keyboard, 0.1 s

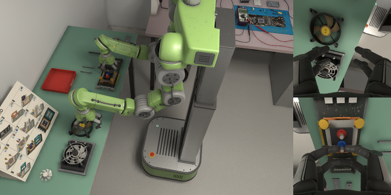R -243 1246 1101, 1 100 7, -98 -1 18, 9, tips 19 -12 129, 18 13 129, -18 5 131, -18 -6 131. L -300 1180 658, 0 100 0, 100 0 6, 61, tips 18 38 141, 18 -38 140, -18 -39 140, -18 39 140. Base. Camera 1295, 0 82 58, 100 0 0

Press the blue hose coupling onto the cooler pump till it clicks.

R> f1 x9 index 0 -1 -1 middle 0 -1 -1
